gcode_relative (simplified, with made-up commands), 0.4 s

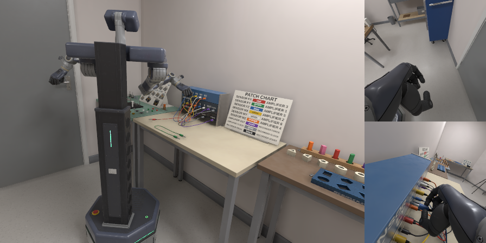R 507 -418 191, 8 -43 -90, -70 -66 26, 1, tips 18 36 106, 19 58 108, 7 45 62, -10 43 55, -22 42 51. L 352 635 248, 34 28 -90, 85 -49 17, 11, tips 17 -28 107, 17 -66 107, 6 -43 74, -10 -41 66, -22 -39 59. Base. Camera -1150 -421 496, 95 3 -30, 5 -100 6

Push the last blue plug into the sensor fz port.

T1 G91 G1 X5.7 Y-5.0 Z0.9 A0.3 B0.5 C-0.6 S0.0
